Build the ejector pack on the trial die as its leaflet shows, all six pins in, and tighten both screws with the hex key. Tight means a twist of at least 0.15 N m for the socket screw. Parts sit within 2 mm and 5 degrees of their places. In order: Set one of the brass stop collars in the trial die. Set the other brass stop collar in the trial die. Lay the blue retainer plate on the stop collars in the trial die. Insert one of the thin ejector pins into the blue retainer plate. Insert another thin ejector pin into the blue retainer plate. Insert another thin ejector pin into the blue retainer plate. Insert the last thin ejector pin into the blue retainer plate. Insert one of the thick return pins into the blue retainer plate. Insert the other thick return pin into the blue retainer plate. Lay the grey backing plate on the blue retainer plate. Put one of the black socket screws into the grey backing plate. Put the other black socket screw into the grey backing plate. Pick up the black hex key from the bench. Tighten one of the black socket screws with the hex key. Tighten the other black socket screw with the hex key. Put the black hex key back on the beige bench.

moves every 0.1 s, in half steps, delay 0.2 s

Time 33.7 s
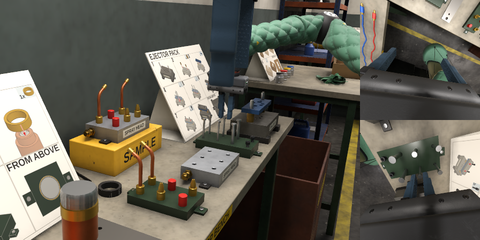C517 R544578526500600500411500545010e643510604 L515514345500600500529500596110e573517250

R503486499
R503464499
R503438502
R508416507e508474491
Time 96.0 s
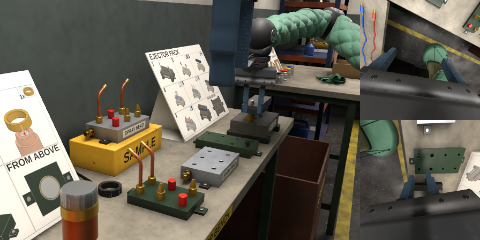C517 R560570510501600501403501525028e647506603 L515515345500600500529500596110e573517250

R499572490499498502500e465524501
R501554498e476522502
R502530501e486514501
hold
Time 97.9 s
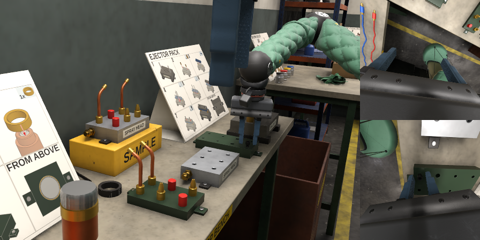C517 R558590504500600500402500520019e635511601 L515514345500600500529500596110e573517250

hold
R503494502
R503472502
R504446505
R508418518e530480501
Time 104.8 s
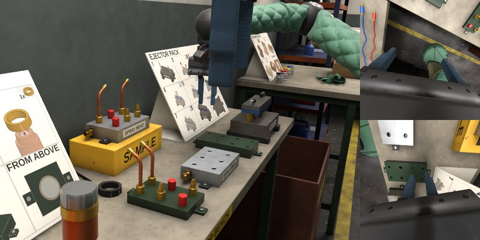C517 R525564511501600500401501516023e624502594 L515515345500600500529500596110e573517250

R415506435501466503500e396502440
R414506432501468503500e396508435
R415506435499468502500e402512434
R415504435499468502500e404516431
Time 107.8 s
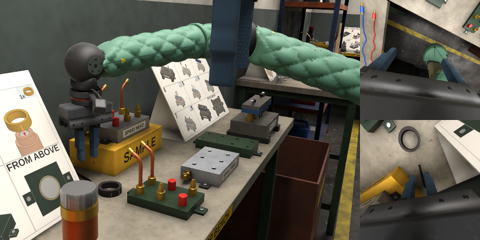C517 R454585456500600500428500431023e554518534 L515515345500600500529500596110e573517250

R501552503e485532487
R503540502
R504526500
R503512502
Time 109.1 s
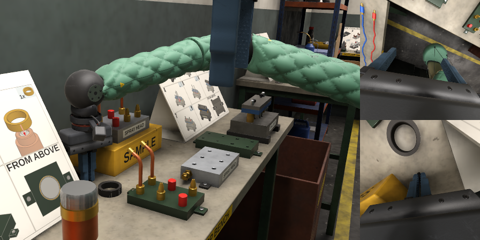C517 R454599456500600500428500431006e552525535 L515515345500600500529500596110e573517250

R503472502
R502444501
R502410501
R504392500
R504380500e502456476
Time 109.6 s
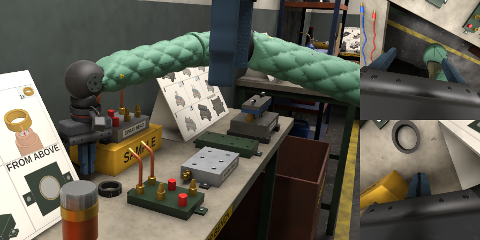C517 R454592456500600500428500431006e553522535 L515515345500600500529500596110e573517250

R505386503e503456474
R510388506500504500500e507458481
R520392514500512500500e512460491
R539404525500522500500e523458509
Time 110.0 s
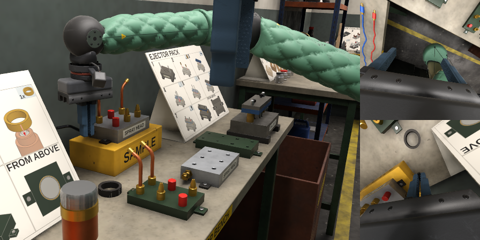C517 R454568456500600500428500431006e556511533 L515514345500600500529500596110e573517250

R556420535500532500500e534462529
R567446541500536500500e537470540
R567468543500538500500e539476544
R566486542498540499500e537484544
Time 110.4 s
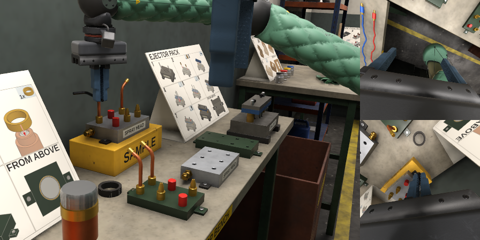C517 R463550462499600500416500445006e563500538 L515514345500600500529500596110e573517250

R564496541499538497500e537490544
R567502543501538498500e538492545
R567502541500538500500e539494544
R567502541500540500500e542492543
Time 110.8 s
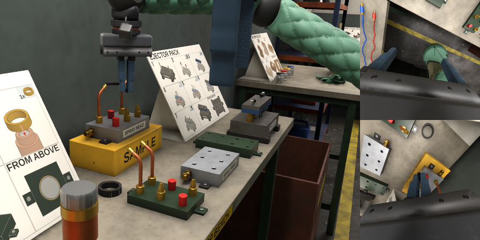C517 R476548471500600500404500471006e574495550 L515515345500600500529500596110e573517250

R568502542498540499500e543492541
R568504542498538499500
R566504542500538500500
R564504541501538498500
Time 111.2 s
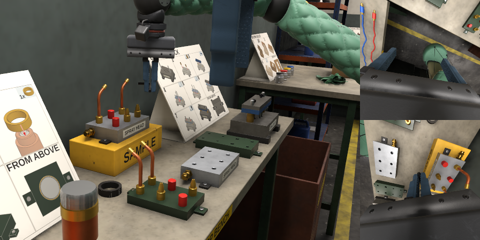C517 R490549480500600500400500500006e585491561 L515514345500600500529500596110e573517250

R566502542501538498500
R568502542500538500500e550494533
R568502542500538500500e553492533
R567502541500538500500e551496532
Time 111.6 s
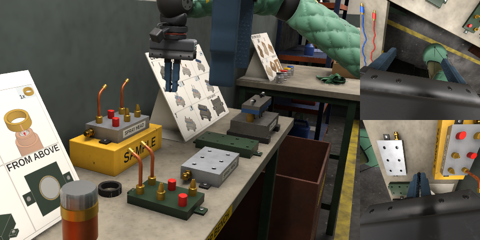C517 R503550489500600500404500528006e597490571 L515515345500600500529500596110e573517250

R564504541500538500500e551500532
R567508543500538500500e553504533
R567512541499538497500e551506532
R568522542499540497500e553510533
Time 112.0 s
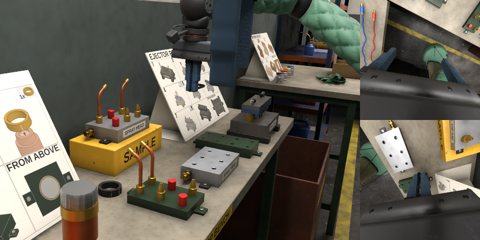C517 R517552498499600500416499554006e611488580 L515514345500600500529500596110e573517250

R564536541500538500500e550518533
R560558539500536500500e543526534
R553578533500530500500e529534530
R539598525500522500500e508540526
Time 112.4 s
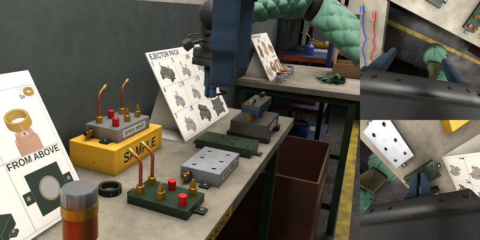C517 R530558506500600500435500576006e625490588 L515514345500600500529500596110e573517250

R522602515500510500500e488540516
R510598506500504500500e474536508
R506586501e470532504
R504562500
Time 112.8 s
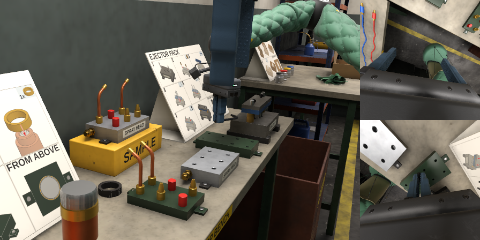C517 R537579511500600500445500584006e629497594 L515514345500600500529500596110e573517250

R502536501500500500512
R503516502
hold
hold
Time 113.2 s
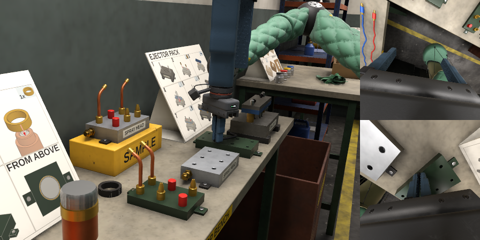C517 R537591511500600500446500584009e626502595 L515514345500600500529500596110e573517250

R503498502
R512498507
R524496514
R530496520
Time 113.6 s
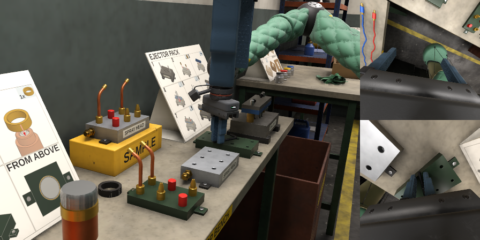C517 R537592511500600500446500584018e626503595 L515515345500600500529500596110e573517250

R532496521
R533498519
R531498518
R529498517e525524517
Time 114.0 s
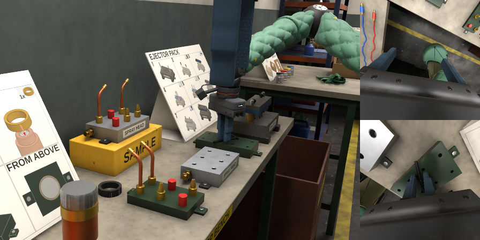C517 R543591515500600500446500584018e632505598 L515514346500600500529500596110e573517250

R528498516e521536519
R519502511e510532515
R508504507
hold
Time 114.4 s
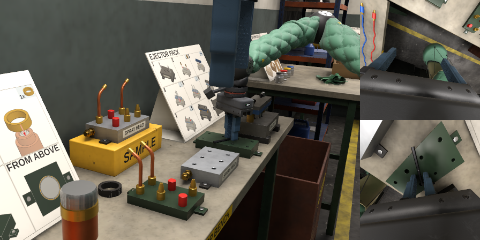C517 R549591518500600500446500584018e639510602 L515515345500600500529500596110e573517250

R502500501
hold
hold
hold
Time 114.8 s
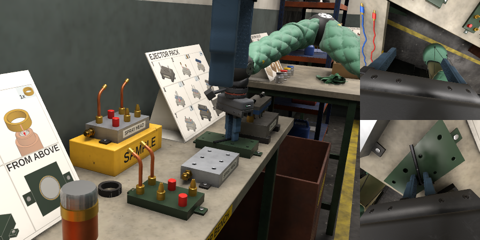C517 R549592519500600500446500584018e639512603 L515515345500600500529500596110e573517250

hold
R503500499
hold
hold
R503500499500500500482
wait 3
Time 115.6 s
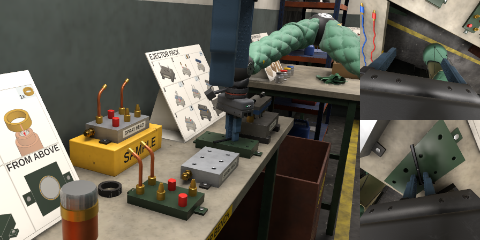C517 R549592518500600500446500584012e639512603 L515514345500600500529500596110e573517250

R502496501
R502476501
R503448502
R506418506496500500500e518480497
R510400510491502499500e532482500
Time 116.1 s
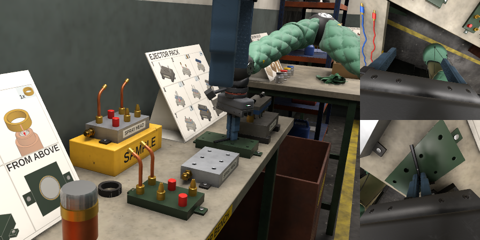C517 R549591518500600500446500584006e639511603 L515515345500600500529500596110e573517250

R517404519480504498500e545504510
R521416531471504495500e556524519
R525438537466504492500
R525456537463506492500
